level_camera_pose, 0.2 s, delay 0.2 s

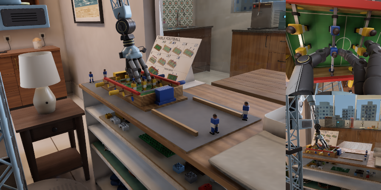R -63 336 1274, 10 99 -6, 52 -11 -85, 17, tips 0 -20 175, 30 95 176, 0 20 178, -30 95 176. Base. Camera 420, -2 32 95, 100 6 0
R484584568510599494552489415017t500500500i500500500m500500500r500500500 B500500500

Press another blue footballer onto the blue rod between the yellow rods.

R484581569510599493552489415022t500496500m500503500
